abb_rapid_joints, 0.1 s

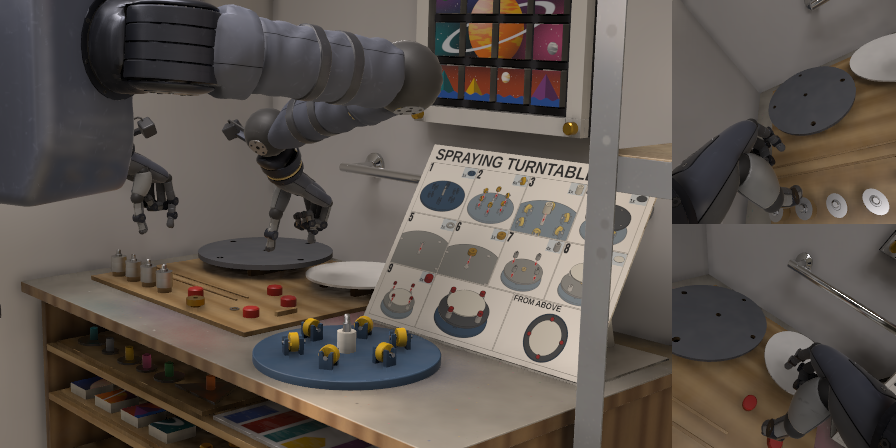R joints 83 31 -105 102 -141 66 -73, 577 -73 104, 5 20 -98, 97 -25 -1, 54, tips 15 0 124, 15 93 125, 6 44 74, -10 40 66, -21 39 60. L joints 30 36 -30 105 34 -75 33, 570 200 105, -1 -14 -99, -100 7 0, 35, tips 15 -12 124, 14 -81 125, 6 -43 74, -10 -41 66, -22 -39 60. Torso joints 709. Base. Camera -927 -987 461, 86 48 -18, 49 -87 1
T_ROB_R: MoveAbsJ [82.9,30.7,-105.5,101.8,-140.7,66.1,-73.0], vmax, fine, tool0;
T_ROB_R: g_MoveTo 53.8;
T_ROB_R: Set_thumb [14.6,-0.2,124.2];
T_ROB_R: Set_index [15.0,93.5,125.2];
T_ROB_R: Set_middle [6.2,43.7,74.2];
T_ROB_R: Set_ring [-9.9,40.0,65.9];
T_ROB_R: Set_little [-21.4,39.4,59.6];
T_ROB_L: MoveAbsJ [29.8,35.7,-30.2,105.0,34.3,-75.3,33.4], vmax, fine, tool0;
T_ROB_L: g_MoveTo 35.2;
T_ROB_L: Set_thumb [14.8,-12.1,124.0];
T_ROB_L: Set_index [14.5,-81.4,125.2];
T_ROB_L: Set_middle [6.3,-43.4,74.4];
T_ROB_L: Set_ring [-10.0,-40.6,65.9];
T_ROB_L: Set_little [-21.6,-39.3,59.6];
Set_torso [708.8];
Set_base [0.0,0.0,0.0];

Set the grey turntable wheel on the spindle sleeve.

T_ROB_R: MoveAbsJ [82.5,25.6,-104.5,89.6,-137.4,61.1,-78.7], vmax, fine, tool0;
T_ROB_R: g_MoveTo 53.7;
T_ROB_R: Set_thumb [14.7,-0.2,124.2];
T_ROB_R: Set_index [15.1,93.4,125.0];
T_ROB_R: Set_middle [6.2,43.7,73.5];
T_ROB_R: Set_ring [-9.9,40.1,66.0];
T_ROB_R: Set_little [-21.1,39.4,59.7];
T_ROB_L: MoveAbsJ [36.0,31.8,-31.3,93.0,35.3,-71.8,28.1], vmax, fine, tool0;
T_ROB_L: g_MoveTo 35.6;
T_ROB_L: Set_thumb [14.9,-12.1,124.0];
T_ROB_L: Set_index [14.5,-81.6,125.2];
T_ROB_L: Set_middle [6.3,-43.7,74.5];
T_ROB_L: Set_ring [-10.0,-40.5,65.5];
T_ROB_L: Set_little [-20.9,-39.3,59.0];
